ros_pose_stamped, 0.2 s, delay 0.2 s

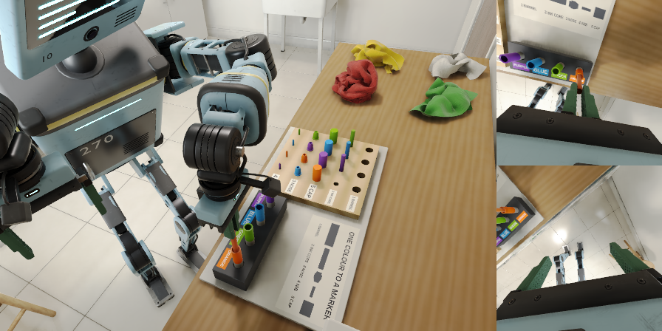R 460 -196 290, 0 0 -100, 0 -100 0, 110. L 590 34 185, 0 0 -100, 41 -91 0, 10. Base. Camera 910 -143 702, -58 42 -70, 66 75 -9
right_pose: {position: {x: 0.4604, y: -0.1963, z: 0.2902}, orientation: {x: -1.000, y: 0.000, z: -0.001, w: 0.000}}
right_gripper: {position: 0.1100}
left_pose: {position: {x: 0.5897, y: 0.0341, z: 0.1846}, orientation: {x: -0.978, y: -0.209, z: -0.002, w: 0.002}}
left_gripper: {position: 0.0096}
base: {forward: 0.0000, left: 0.0000, turn_left: 0.000}

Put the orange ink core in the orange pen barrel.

right_pose: {position: {x: 0.4606, y: -0.1962, z: 0.2901}, orientation: {x: -1.000, y: 0.000, z: 0.000, w: 0.000}}
left_pose: {position: {x: 0.5896, y: 0.0341, z: 0.1377}, orientation: {x: -0.978, y: -0.208, z: -0.001, w: 0.002}}
left_gripper: {position: 0.0000}
